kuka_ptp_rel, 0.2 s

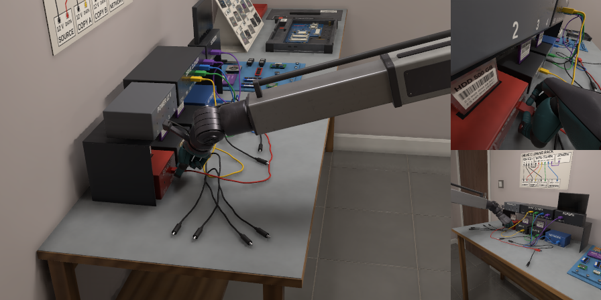R joints -20 75 281 -39 -58 120, 868 201 25, 42 23 -88, 30 -95 -11, 0, tips 15 36 103, 18 62 104, 7 32 69, -8 28 64, -17 31 56. Torso joints 697. Base. Camera 180 1363 777, 38 -80 -46, -91 -41 -4

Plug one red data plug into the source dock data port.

PTP_REL {A1 -0.10, A2 -0.16, A3 -5.2, A4 -0.17, A5 0.17, A6 0.25}
GRIP(0.1)
